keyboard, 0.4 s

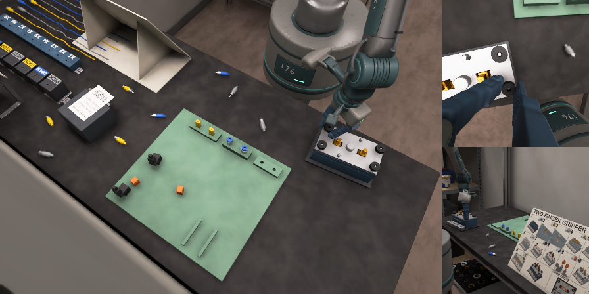R 288 726 476, -7 99 12, -55 -14 82, 24. Base. Camera 810, -1 87 49, 100 1 0

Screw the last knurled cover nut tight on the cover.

> d10 w1 e49 x24
